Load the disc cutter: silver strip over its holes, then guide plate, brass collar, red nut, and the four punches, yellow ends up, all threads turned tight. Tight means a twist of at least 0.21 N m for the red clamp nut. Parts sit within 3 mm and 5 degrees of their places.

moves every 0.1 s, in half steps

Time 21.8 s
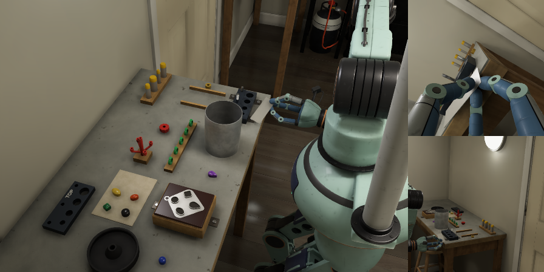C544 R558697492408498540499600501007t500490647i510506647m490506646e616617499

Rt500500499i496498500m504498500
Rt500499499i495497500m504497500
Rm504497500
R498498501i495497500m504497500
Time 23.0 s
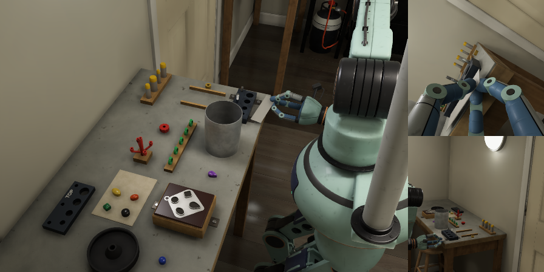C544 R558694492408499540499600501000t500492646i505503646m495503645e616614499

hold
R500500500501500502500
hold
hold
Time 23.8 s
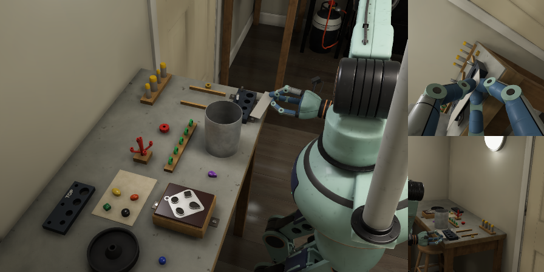C544 R557689492408506539506600497000t500492646i505503646m495503645e614607498

R485474502488494475500
R483480502486494474500
R484484504486496474500
R484484504487496473500
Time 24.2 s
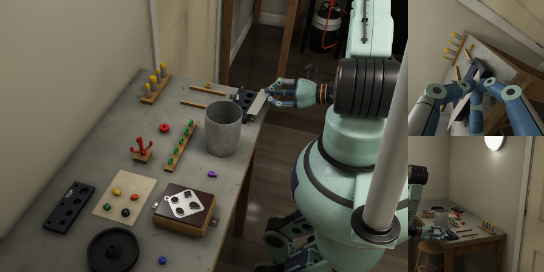C544 R553685493411528535526596488000t500492646i505503646m495503645e606587496

R484486504487494473500
R484488504487494473500
R482490505487494473500
R480492504487496473500
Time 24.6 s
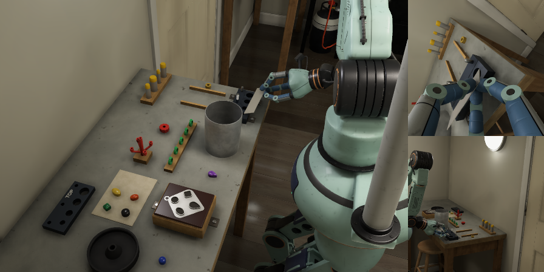C544 R549684494417549527546587481000t500492646i505503646m495503645e594569489

R478492505485496472500
R479494507486494474500
R477496508487494473500
R479500507489496476500
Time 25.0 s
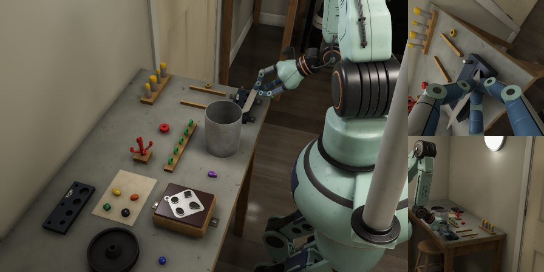C544 R544683495428567519563574475000t500492646i505503646m495503645e580556479

R481502506492498482500
R482504505495498487500
R490502503496498493500
hold
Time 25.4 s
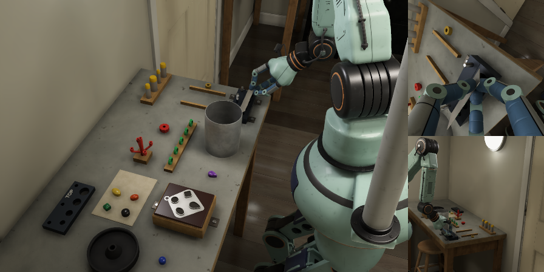C544 R542684496434574515569567473000t500492646i505503646m495503645e573552475

hold
R498502501498498501500
R495504503496498502500
R496506505497498504500
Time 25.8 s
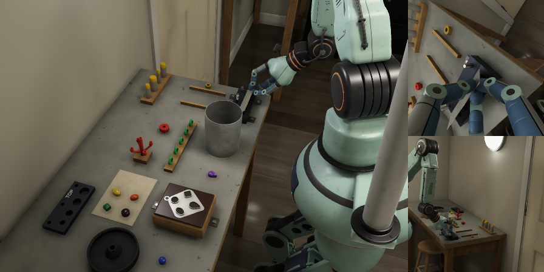C544 R541684496433573513568568473000t500492646i505503646m495503645e573553475

R496506502497496504500
R498506501
R498504501
hold
